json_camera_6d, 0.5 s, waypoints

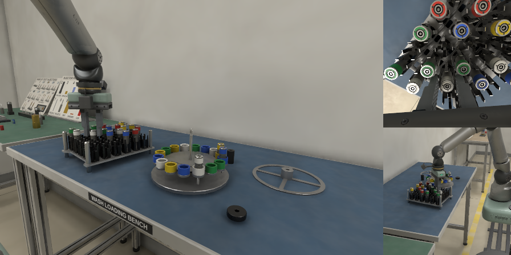R -306 14 621, -3 98 21, 100 1 10, 27. Camera 243, 3 -98 -21
{"arm": {"position": [-0.306, 0.014, 0.621], "rotation": [-0.093, -0.211, 0.973, 0.995, 0.008, 0.097], "gripper": 0.027}}

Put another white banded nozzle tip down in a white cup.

{"arm": {"position": [-0.306, 0.014, 0.621], "rotation": [-0.093, -0.212, 0.973, 0.995, 0.009, 0.097], "gripper": 0.000}}
